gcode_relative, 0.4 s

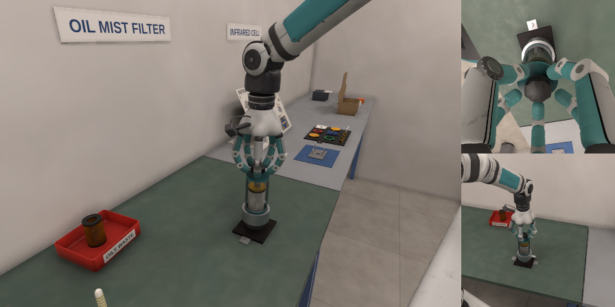R 536 41 191, 0 0 -100, 63 -77 0, 46, tips 0 -31 146, 29 -9 146, 18 25 147, -18 25 147, -30 -9 147. Base. Camera 152 486 483, 67 -62 -40, -67 -74 1

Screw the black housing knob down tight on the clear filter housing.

G91 G1 X0.0 Y0.0 Z0.0 A0.3 B-0.2 C45.5 S45.7
